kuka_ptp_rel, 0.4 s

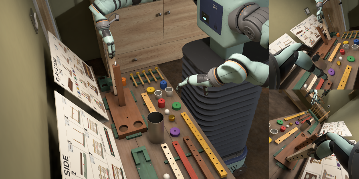R joints 79 40 -56 73 129 -84 -20, 546 -50 276, 2 1 -100, 4 100 1, 13, tips 13 25 104, 19 51 105, 4 51 105. L joints -20 71 28 134 113 -67 21, 327 313 261, 2 -31 -95, -88 45 -16, 81, tips 13 10 103, 18 -89 104, 3 -90 105. Torso joints 306. Base. Camera 691 941 882, -18 -75 -64, -95 30 -9

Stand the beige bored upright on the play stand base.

R: PTP_REL {A1 -0.38, A2 0.17, A3 -0.02, A4 0.64, A5 -0.74, A6 0.76, A7 0.25}
R: GRIP(0.4)
